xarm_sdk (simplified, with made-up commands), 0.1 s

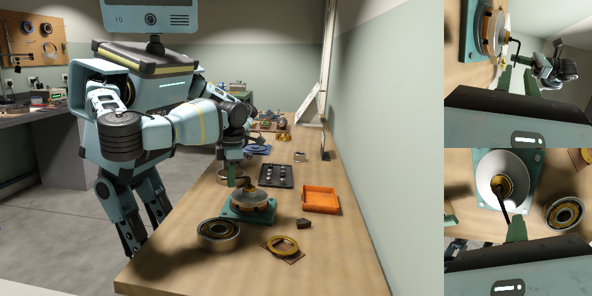R 460 -200 108, 1 0 -100, 54 -84 0, 0. L 412 -71 119, 48 -88 0, 0 0 100, 26. Base. Camera 773 -982 478, -38 87 -30, 92 40 0
right.set_servo_cartesian([459.9, -199.8, 108.1, 179.8, -0.4, 32.9])
right.set_gripper_position(0)
left.set_servo_cartesian([412.3, -70.9, 118.6, 90.2, 0.0, 28.6])
left.set_gripper_position(201)
base.move(0.0, 0.0, 0.0)

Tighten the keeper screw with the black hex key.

right.set_servo_cartesian([471.3, -205.7, 114.1, 180.0, -0.3, 32.9])
left.set_servo_cartesian([412.7, -71.1, 118.6, 90.3, 0.0, 28.7])
base.move(-0.2, 0.0, 0.0)
